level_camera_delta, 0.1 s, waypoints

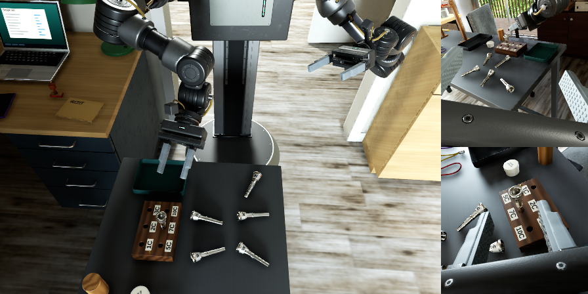R -119 635 459, -25 46 -85, -96 0 28, 50. L 294 532 722, -84 7 -54, -48 37 80, 110. Camera 789, 0 76 65, 100 0 0

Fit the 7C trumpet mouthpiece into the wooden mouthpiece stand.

done
